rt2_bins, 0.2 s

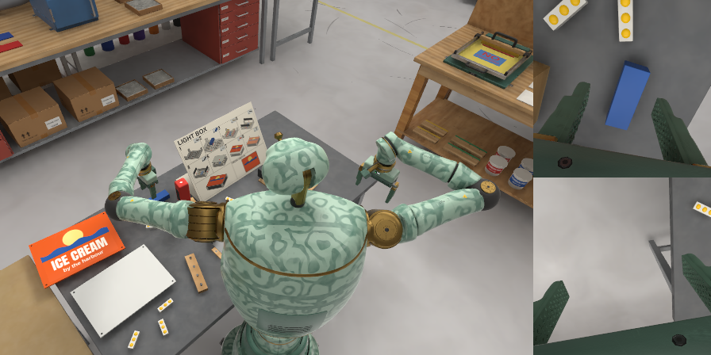R 316 -308 312, 0 0 -100, 65 76 0, 110. L 440 542 108, -2 0 -100, 67 74 -1, 61. Base. Camera -571 113 1305, 68 -3 -73, 1 -100 5

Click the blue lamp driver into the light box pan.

0 128 128 128 128 128 128 0 133 134 111 129 128 115 114 128 128 128
